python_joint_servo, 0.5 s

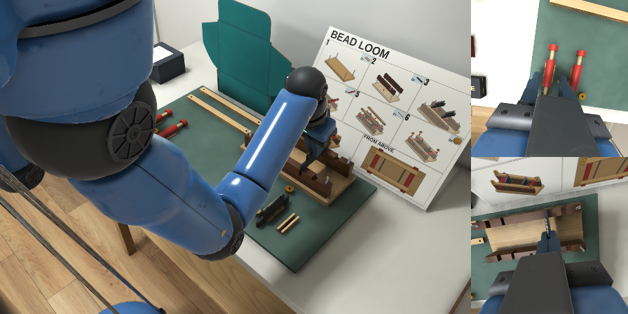R joints -10 18 98 -3 -96 9, 597 -138 104, 34 0 -94, 0 -100 0, 5. L joints 20 -7 123 7 -96 -18, 436 315 74, 36 0 -93, -1 -100 0, 40. Torso joints 720. Base. Camera -16 -481 734, 51 51 -69, 70 -72 -1
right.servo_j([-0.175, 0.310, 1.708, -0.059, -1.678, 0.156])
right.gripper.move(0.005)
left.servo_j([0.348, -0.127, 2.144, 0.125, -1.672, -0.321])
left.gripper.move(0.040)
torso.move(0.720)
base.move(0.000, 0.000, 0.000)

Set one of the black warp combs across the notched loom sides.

right.servo_j([-0.175, 0.305, 1.692, -0.060, -1.656, 0.157])
right.gripper.move(0.000)
